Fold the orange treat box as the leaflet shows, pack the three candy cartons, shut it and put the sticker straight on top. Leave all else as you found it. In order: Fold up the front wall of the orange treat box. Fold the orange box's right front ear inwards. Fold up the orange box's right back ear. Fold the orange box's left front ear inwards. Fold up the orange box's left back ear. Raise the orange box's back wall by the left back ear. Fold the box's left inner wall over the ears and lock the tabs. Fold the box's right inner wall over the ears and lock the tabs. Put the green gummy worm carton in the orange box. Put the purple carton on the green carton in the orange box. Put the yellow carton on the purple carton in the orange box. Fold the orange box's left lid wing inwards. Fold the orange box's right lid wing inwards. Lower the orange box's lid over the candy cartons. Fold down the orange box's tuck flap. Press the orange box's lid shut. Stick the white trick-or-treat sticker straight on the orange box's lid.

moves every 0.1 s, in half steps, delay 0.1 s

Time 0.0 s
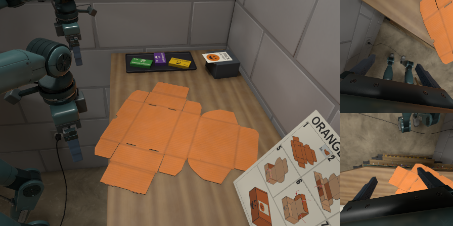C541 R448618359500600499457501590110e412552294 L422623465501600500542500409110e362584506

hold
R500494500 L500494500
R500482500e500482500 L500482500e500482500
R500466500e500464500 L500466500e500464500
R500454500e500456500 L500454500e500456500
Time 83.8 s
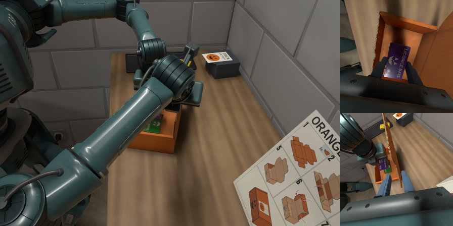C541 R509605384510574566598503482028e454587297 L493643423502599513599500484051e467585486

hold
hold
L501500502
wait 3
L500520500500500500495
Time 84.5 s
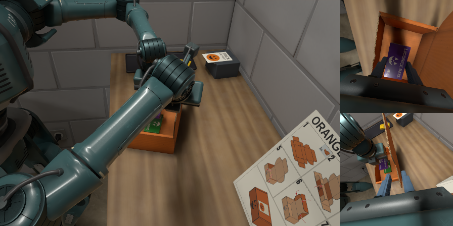C541 R509605384510574566598503482028e454587297 L493643423502599513599500484051e466585486

L500542500
L499556498
L499558498
L500550500
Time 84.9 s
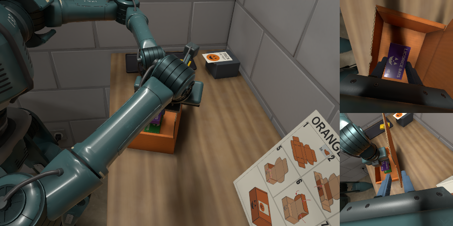C541 R509605384510575566598503482028e454587297 L493650423502599513599500484050e466589485

L500534500500500500510
L500518500500500500506
hold
hold
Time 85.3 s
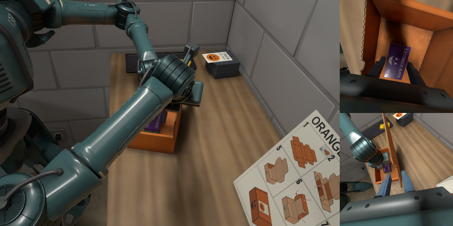C541 R509605384510574566598503482028e454587297 L493658423502599513599500484060e466592484

L500498500500500500510
L500496500
L500490500
L500466500
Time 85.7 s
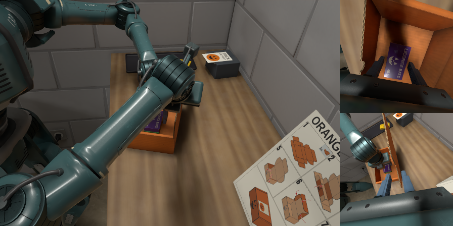C541 R509605384510574566598503482028e454587297 L493658423502599513599500484066e466592484

L500440504
L505426529498508501500
L512428556496516502500
L518454585495524503500
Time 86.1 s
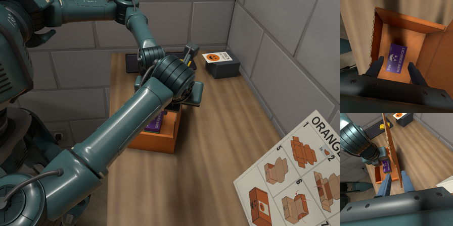C541 R509605384509574566598503482028e454587297 L494647426503599513598500482066e465587488

L520484604494528505500
L522496612491530504500
L522498612493532504500
L521498615493532504500
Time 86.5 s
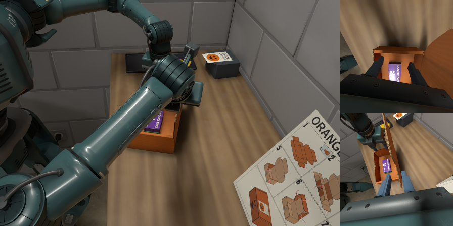C541 R509605384509574566598503482028e454587297 L498641447502600507593501463066e453583503

L523498614493528504500e444484541
L525500613494508501500
L525500608496484502500
L523500600498454501500
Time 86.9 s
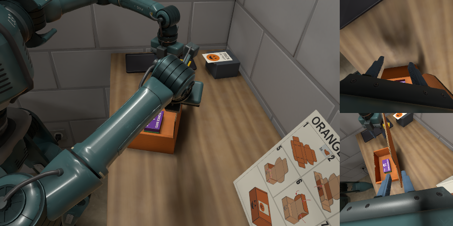C541 R509605384510574566598503482028e454587297 L503640472501600501585500448066e441581512

L525502590500428500500
L524504580500416500500
L521504574500414500500
L521504574502414499500
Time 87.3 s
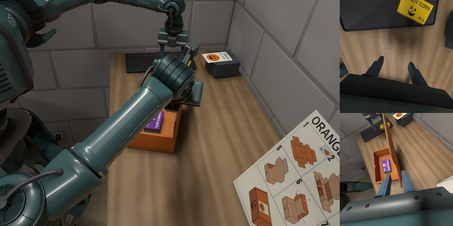C541 R509605384510574566598503482028e454587297 L508641493500600500600500493066e437581514

L523504573503416501500
L524502575503414501500
L523502573502414499500
L523504573502416499500
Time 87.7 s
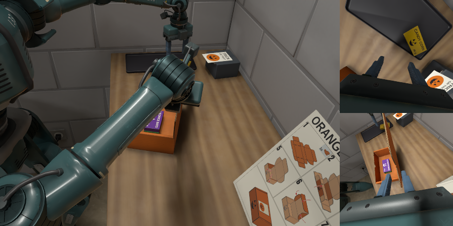C541 R509605384510574566598503482028e454587297 L513641509499600500583500556066e439581512

L520508573502420499500
L515532553500438500500e527504482
L510554533500460500500
L506550517502482499500
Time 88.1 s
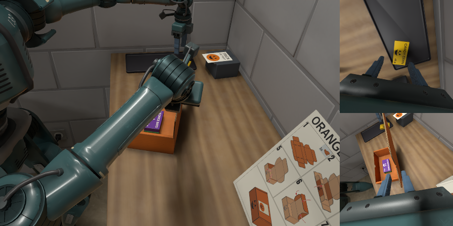C541 R509605384510575566598503482028e454587297 L517645524500600499538501592066e445583509

L501538506
L502518499
hold
L500500500
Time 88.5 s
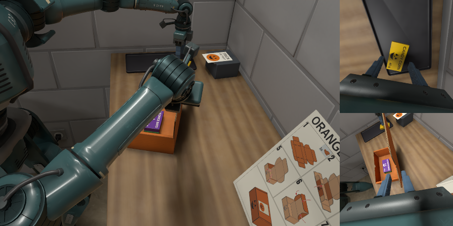C541 R509605384510575566598503482028e454587297 L518653526500600500530500595066e447585507

hold
hold
hold
L500520500
L498540501
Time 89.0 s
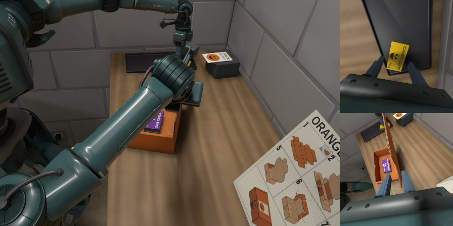C541 R509605384510574566598503482028e454587297 L518653526500600500531500595066e447585507

L498544501
L501532502500502500497
L500518500
L500506500500500500497
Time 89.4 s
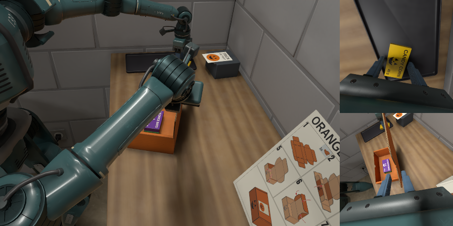C541 R509605384510575566598503482028e454587297 L518661527500600500532500595063e449589505

L500500500
L500500500500500500497
hold
L500500500500500500497
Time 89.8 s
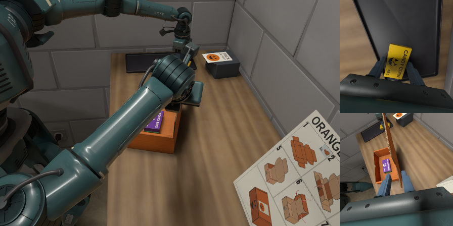C541 R509605384510574566598503482028e454587297 L518662527500600500531500595057e449589505

hold
L500500500500500500497
hold
L500494500500500500497
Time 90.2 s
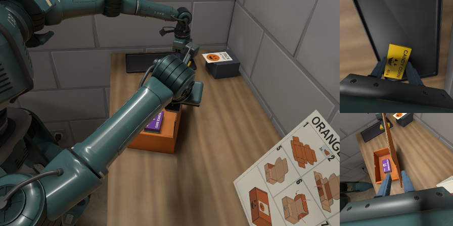C541 R509605384510574566598503482028e454587297 L518662527500600500531500595052e449589505

L500470500
L499440498500502500500
L496414488500514500497
L493408472500530500500
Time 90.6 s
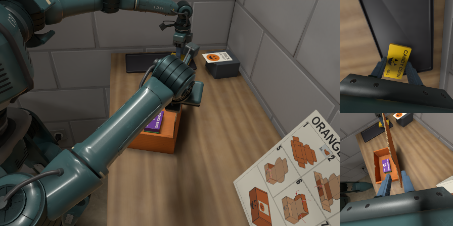C541 R509605384509574566598503482028e454587297 L518653526500600500533500594051e447586507

L486436453500554500500
L481472434500574500500
L480492427500582500500
L479496426498584501500
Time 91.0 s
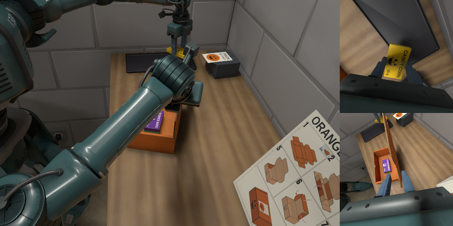C541 R509605384509574566598503482028e454587297 L515641514500600501571499570051e441581512

L479498426498582501500
L479498426498584501500
L477498427498584501500
L479496426498582501500
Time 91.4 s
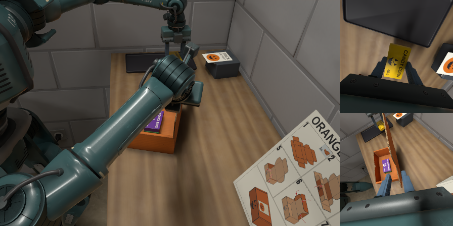C541 R509605384509574566598503482028e454587297 L510641498500600500599500513051e437581514

L478496424498584501500
L479498421500584500500e509496496
L479498412500582500500e516494492
L480498401498580501500
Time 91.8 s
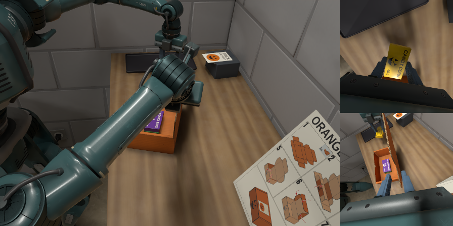C541 R509605384509574566598503482028e454586297 L505640481500600501587500451051e438581513

L480498392498574501500
L483498388498568501500
L484500387498564501500
L484500387500562500500
